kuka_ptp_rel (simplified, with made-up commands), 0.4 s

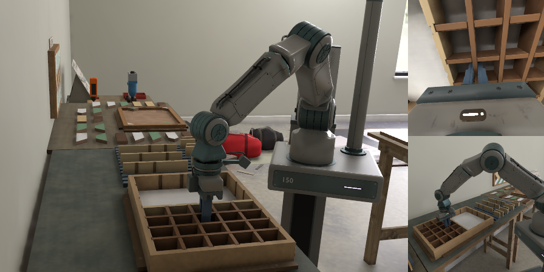R joints 6 48 -30 87 27 53 18, 585 -247 33, -1 0 -100, 89 46 -1, 9. Torso joints 487. Base. Camera 1538 -55 502, -94 -20 -26, -22 97 5

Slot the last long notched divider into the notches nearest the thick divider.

PTP_REL {A1 -0.24, A2 0.04, A3 -0.37, A4 0.06, A5 0.30, A6 0.03, A7 -0.24}
GRIP(21.5)
